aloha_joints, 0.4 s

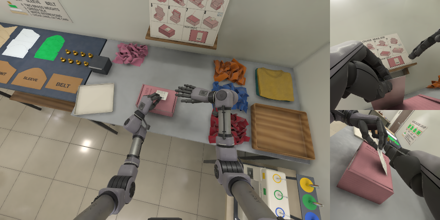R joints 18 5 90 53 -82 -61, 545 -149 941, 12 27 -96, 39 87 29, 29, tips 56 104 74, 30 143 97, 5 153 102, -20 145 98, -44 122 85. L joints 7 -8 57 -56 46 58, 564 33 945, 60 -66 -45, -51 12 -85, 0, tips 15 -42 123, 21 -52 124, 5 -52 124, -12 -43 55, -28 -40 51. Torso joints 567. Base. Head 0 69. Camera 216 0 1654, 36 0 -93, 0 -100 0
[0.130, -0.147, 1.003, -0.985, 0.800, 1.010, 0.00, 0.015, -0.042, 0.123, 0.021, -0.052, 0.124, 0.005, -0.052, 0.124, -0.012, -0.043, 0.055, -0.028, -0.040, 0.051, 0.320, 0.088, 1.567, 0.929, -1.438, -1.072, 0.30, 0.056, 0.104, 0.074, 0.030, 0.143, 0.097, 0.005, 0.153, 0.102, -0.020, 0.145, 0.098, -0.044, 0.122, 0.085, 0.567, 0.000, 0.000, 0.000, 0.000, 1.200]

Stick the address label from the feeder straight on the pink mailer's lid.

[0.132, -0.144, 0.922, -0.903, 0.868, 0.901, 0.00, 0.017, -0.057, 0.117, 0.020, -0.041, 0.118, 0.005, -0.045, 0.120, -0.012, -0.043, 0.055, -0.028, -0.040, 0.050, 0.383, 0.066, 1.344, 0.927, -1.335, -1.193, 0.30, 0.056, 0.104, 0.074, 0.031, 0.142, 0.097, 0.005, 0.153, 0.102, -0.020, 0.145, 0.098, -0.044, 0.121, 0.085, 0.567, 0.000, 0.000, 0.000, -0.002, 1.200]
